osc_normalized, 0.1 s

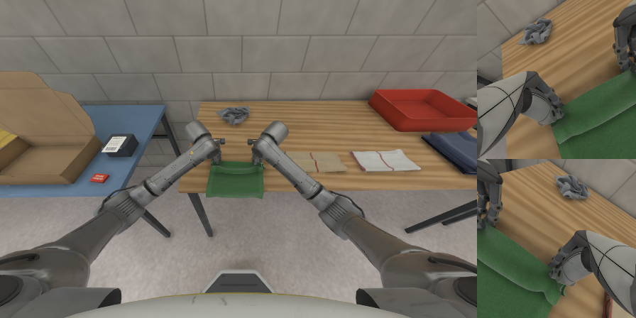R 635 -82 33, -23 13 -96, 97 7 -23, 2, tips 17 39 134, 25 55 136, 5 60 137, -12 53 132. L 637 101 34, -23 -13 -96, -97 6 22, 0, tips 17 -41 135, 24 -56 136, 7 -58 137, -11 -51 131. Base. Head 0 49. Camera 134 0 623, 66 0 -75, 0 -100 0

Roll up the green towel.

[0.006, -0.003, 0.015, -0.002, -0.078, -0.014, 1.00, 0.000, 0.000, 0.000, 0.000, 0.000, 0.000, 0.000, 0.000, 0.000, 0.000, 0.000, 0.000, 0.007, 0.001, 0.020, -0.007, -0.081, 0.011, 1.00, 0.000, 0.000, 0.000, 0.000, 0.000, 0.000, 0.000, 0.000, 0.000, 0.000, 0.000, 0.000, 0.000, 0.000, 0.000, 0.000, 0.000]
